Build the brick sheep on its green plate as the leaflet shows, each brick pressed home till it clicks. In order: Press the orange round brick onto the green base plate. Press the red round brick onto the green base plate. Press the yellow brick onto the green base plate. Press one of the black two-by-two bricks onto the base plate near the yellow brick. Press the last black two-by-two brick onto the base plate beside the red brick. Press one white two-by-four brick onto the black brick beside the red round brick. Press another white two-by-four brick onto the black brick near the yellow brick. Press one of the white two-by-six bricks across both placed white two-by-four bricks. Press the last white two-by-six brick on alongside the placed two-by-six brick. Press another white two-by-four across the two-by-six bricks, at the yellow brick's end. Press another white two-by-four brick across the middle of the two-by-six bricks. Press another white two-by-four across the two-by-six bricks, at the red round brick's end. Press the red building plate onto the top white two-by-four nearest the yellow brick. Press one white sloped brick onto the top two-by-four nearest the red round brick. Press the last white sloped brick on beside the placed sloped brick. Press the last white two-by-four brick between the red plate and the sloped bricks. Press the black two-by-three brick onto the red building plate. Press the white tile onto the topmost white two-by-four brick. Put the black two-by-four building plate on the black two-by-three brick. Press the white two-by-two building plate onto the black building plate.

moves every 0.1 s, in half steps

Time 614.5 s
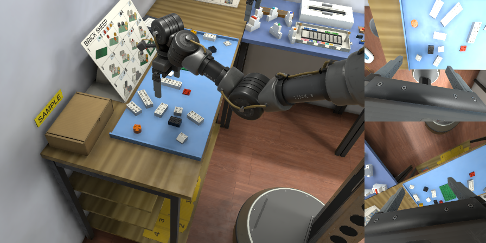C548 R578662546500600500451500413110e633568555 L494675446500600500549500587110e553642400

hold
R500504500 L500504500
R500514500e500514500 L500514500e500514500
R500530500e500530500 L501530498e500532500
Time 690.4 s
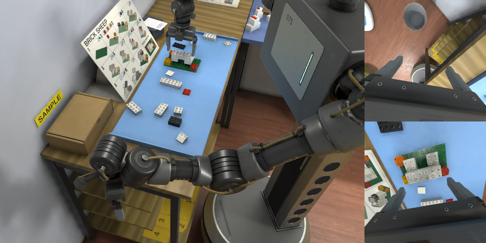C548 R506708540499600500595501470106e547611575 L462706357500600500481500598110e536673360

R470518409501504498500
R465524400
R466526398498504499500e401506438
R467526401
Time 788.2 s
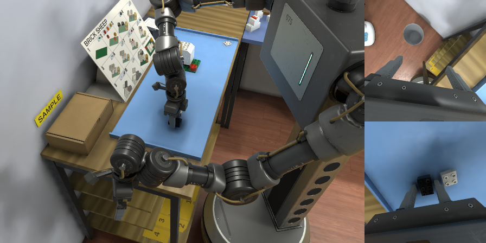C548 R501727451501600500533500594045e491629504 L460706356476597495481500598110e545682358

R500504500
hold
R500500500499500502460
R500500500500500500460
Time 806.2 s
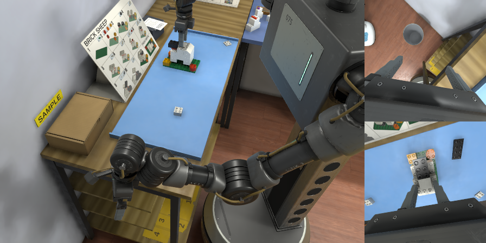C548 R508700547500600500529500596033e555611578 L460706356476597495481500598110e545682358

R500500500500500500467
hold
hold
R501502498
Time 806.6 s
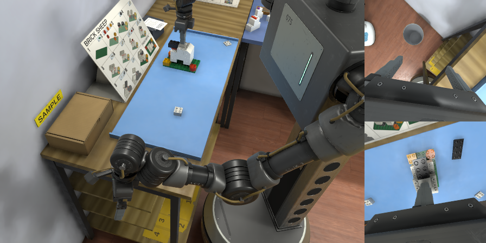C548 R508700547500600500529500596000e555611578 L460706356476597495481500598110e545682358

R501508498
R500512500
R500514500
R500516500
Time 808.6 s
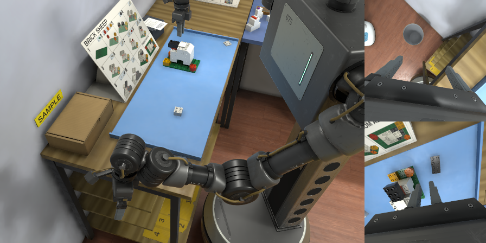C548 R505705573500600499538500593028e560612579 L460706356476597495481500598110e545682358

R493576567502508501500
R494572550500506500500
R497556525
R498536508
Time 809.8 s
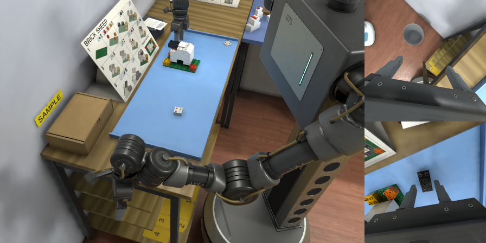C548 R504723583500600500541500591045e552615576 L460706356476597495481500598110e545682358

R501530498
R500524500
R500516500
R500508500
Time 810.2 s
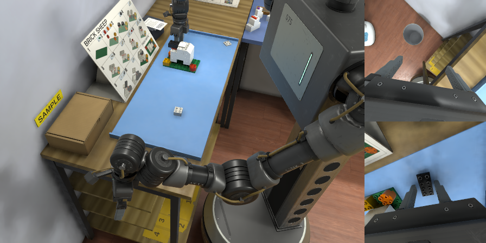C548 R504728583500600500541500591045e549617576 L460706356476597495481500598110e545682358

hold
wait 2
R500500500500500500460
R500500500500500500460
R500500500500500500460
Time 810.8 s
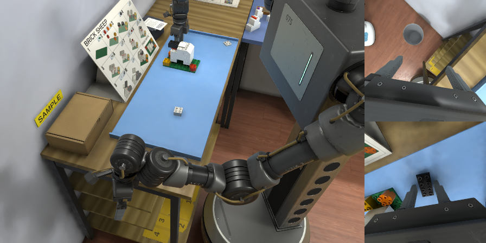C548 R504728583500600500541500591036e549617575 L460706356476597495481500598110e545682358

R500500500500500500460
R501500498500500500469
hold
R501492498500502500500
R501476498500504500500
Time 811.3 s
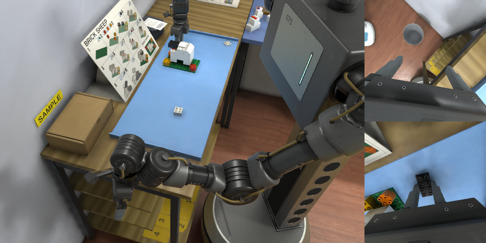C548 R504728583500600500542500591031e550617576 L460706356476597495481500598110e545682358

R500462496500514500500
R499452488500526500500
R498452481500536500500
R496454476500540500500
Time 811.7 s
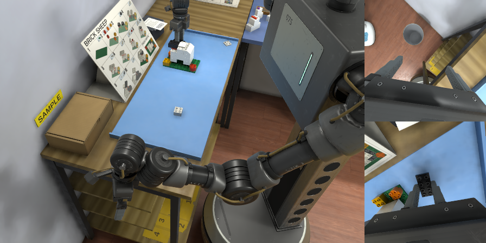C548 R504719581500600500555500583031e554614577 L460706356476597495481500598110e545682358

R498460472500542500500
R498462472500542500500
R498464471500542500500
R496462471500542500500
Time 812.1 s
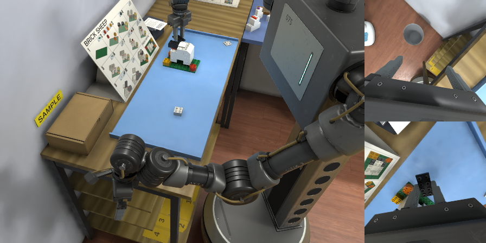C548 R503712575499600500577500564031e557613578 L460706356476597495481500598110e545682358

R497464470500542500500
R497464470498542499500
R497464468498542499500
R497466468499542497500
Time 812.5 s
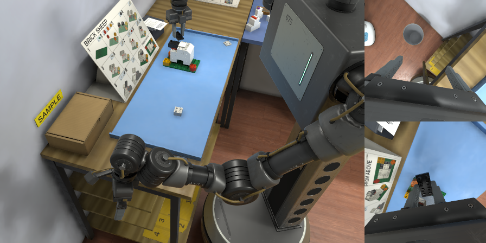C548 R502704569499600500592501539031e558611578 L460706356476597495481500598110e545682358

R496468465501542498500
R495470463500542500500
R496472461500542500500
R496474461500542500500
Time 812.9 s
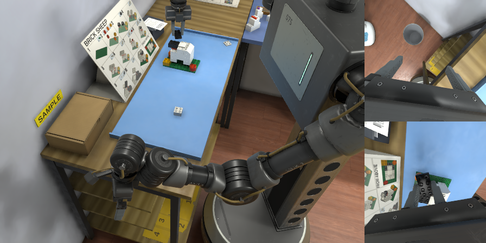C548 R502698562500600500599500511031e557611578 L460706356476597495481500598110e545682358

R494476460500542500500
R495478458500542500500
R495488458498540499500
R495504458498538499500
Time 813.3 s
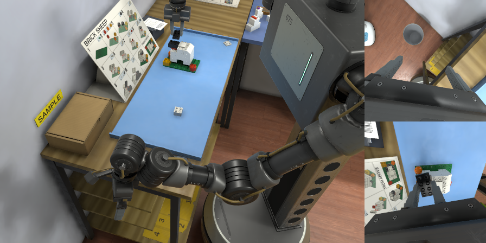C548 R501694554500600500599500483031e554611577 L460706356476597495481500598110e545682358

R496516467500530500500
R498524481500516500500
R501522494500506500500e494498499
Re497496501
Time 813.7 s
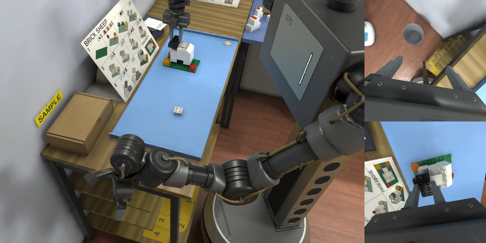C548 R500698550500600500595500470031e551611576 L460706356476597495481500598110e545682358

hold
hold
hold
R500504500
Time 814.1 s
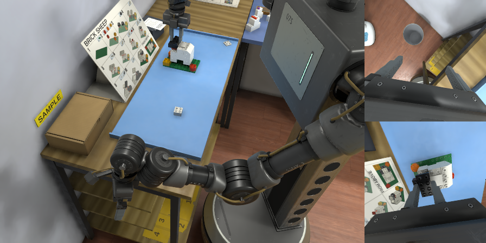C548 R500699550500600500595500469031e551611576 L460706356476597495481500598110e545681358

R498508499
R500510500
R500508500
hold
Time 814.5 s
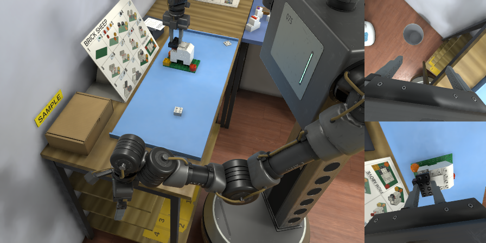C548 R500700550500600500595500470031e550611576 L460706356476597495481500598110e545681358

hold
R500506500
R500512500
R500520500
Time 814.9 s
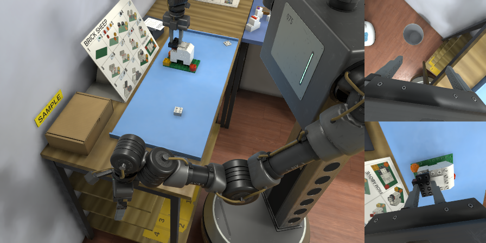C548 R500701550499600500595501470031e550611576 L460706356476597495481500598110e545681358

R500522500
R500522500
hold
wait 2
R500514500
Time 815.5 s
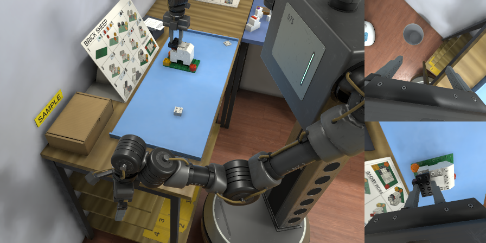C548 R500701550499600501595501470031e550611576 L461706356476597495481500598110e545681358

R500506500
R500502500
R500500500499500497512
R500498500
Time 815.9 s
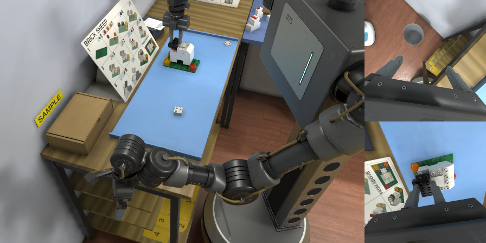C548 R500701550500600500595500470031e550611576 L460706356476597495481500598110e545682358

hold
hold
R500498500
R502486501
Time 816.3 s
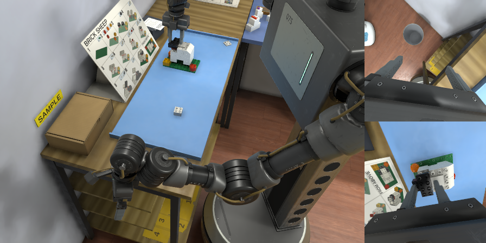C548 R500701550500600500595500470043e549611576 L460706356476597495481500598110e545681358

R505472503500498500500
R523464513500494500500
R542468524500490500500
R567490540500480500500
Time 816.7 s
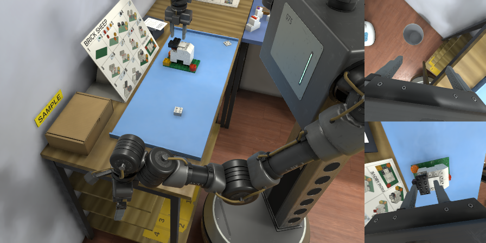C548 R502695551500600500596500472043e555610578 L460706356476597495481500598110e545681358

R585514553500472500503
R595528560500468500500
R597530561500468500500
R597530561500468500500
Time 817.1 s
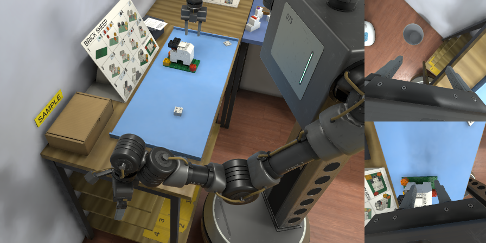C548 R521699563500600500600500493046e574608581 L460706356476597495481500598110e545681358

R597530561500468500500
R597530561500466500500
R597532561500466500500
R597532561500466500500e584484491
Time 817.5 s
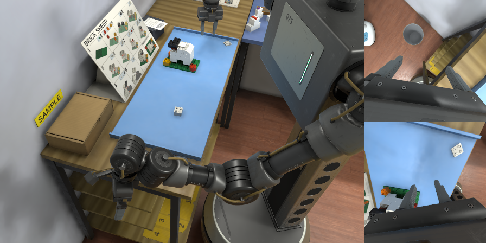C548 R538704574500600500599500513046e592604581 L460706356476597495481500598110e545681358

R597530561500468500500e577492487
R595530560500466500500
R594534559500468500500
R574544546500474500500
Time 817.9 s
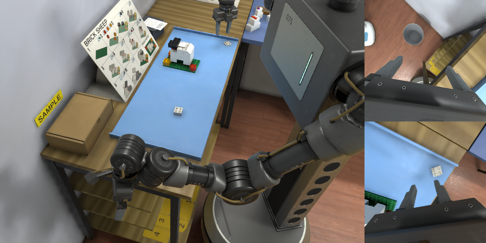C548 R560711587500600500593500537046e605602578 L460706356476597495481500598110e545682358

R551554533500482500500
R525548516e499522502
R508534506
R500516500502500501500
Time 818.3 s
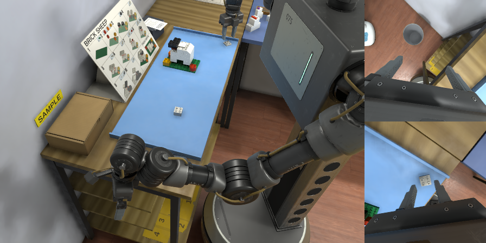C548 R566721592500600499589500545046e606605578 L460706356476597495481500598110e545681358

hold
hold
hold
hold
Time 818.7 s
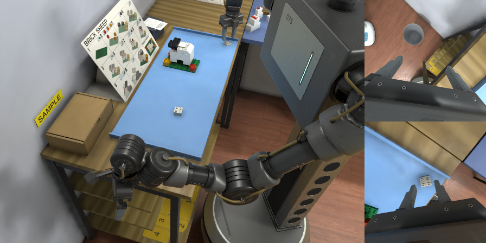C548 R566721592500600500589500545046e606606578 L460706356476597495481500598110e545682358

R501510498
R502518496
R501528498
R500530500
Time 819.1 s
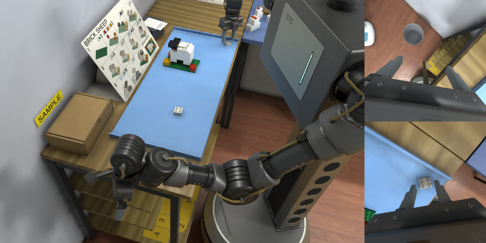C548 R567725591500600500589500545046e605607579 L460706356476597495481500598110e545682358

R500526500
R500518500
R501510498
R501504498
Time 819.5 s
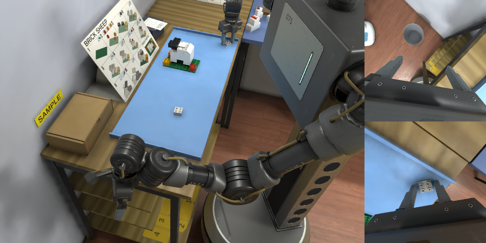C548 R567729591500600500589500545046e603610579 L460706356476597495481500598110e545682358

hold
hold
R500500500500500500460
R500500500500500500460
R500500500500500500460
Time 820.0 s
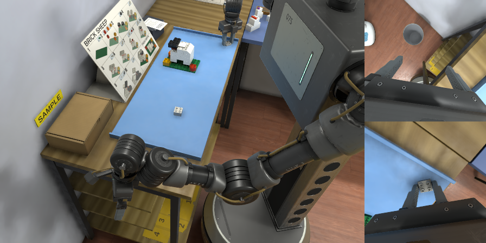C548 R567729591500600500589500545031e602610579 L460706356476597495481500598110e545682358

R500498500500500500464
hold
hold
R501498498
R501486498
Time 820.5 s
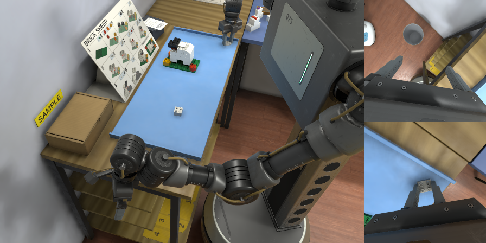C548 R566729591500600500589500545031e603610579 L460706356476597495481500598110e545682358

R495468496500502500500
R478446485500508500500e513478495
R454432472500516500500e508482497
R428436455500524500500
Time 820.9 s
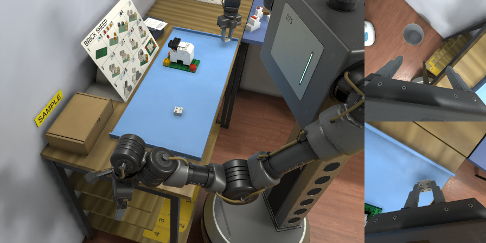C548 R562719589500600500592500540031e605606579 L460706356476597495481500598110e545682358

R411446445500530500500
R403456439498532499500
R403458439498532499500
R403456439500534500500
